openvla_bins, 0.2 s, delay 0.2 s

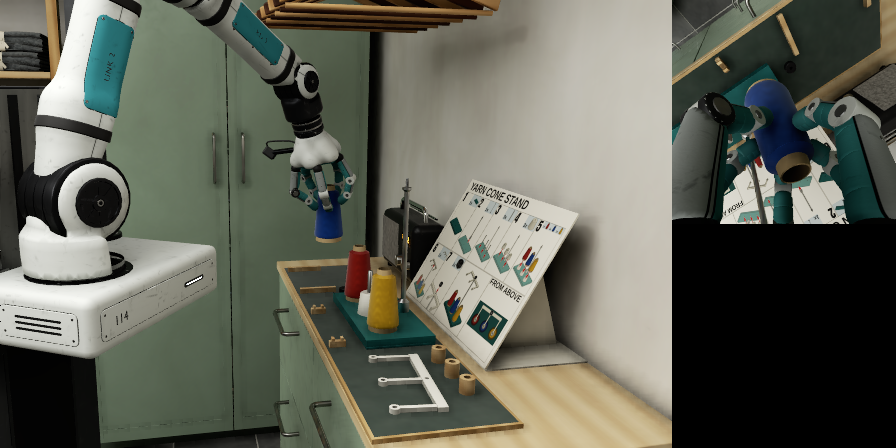R -17 -50 1351, 23 86 45, 91 -36 21, 41, tips 0 -29 144, 25 -8 143, 17 23 143, -17 22 144, -28 -10 145. Base. Camera 463, 1 -98 -20

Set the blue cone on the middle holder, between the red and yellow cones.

153 131 104 127 137 130 43 128 128 128 128 127 128 128 128 128 128 129 130 128 128 128 128 128 128
